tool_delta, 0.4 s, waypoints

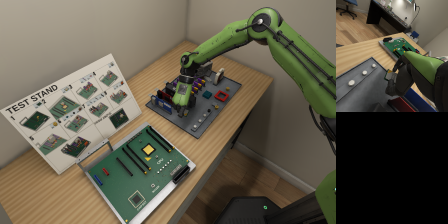R 66 670 537, 3 100 -5, -41 -3 -91, 16, tips 17 25 106, 17 68 108, 6 45 63, -10 43 56. Base. Camera 730, 0 78 63, 100 0 0

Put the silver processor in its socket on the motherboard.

R512522368486524508485t500504498i500495498m500500500r500499501 B500500500
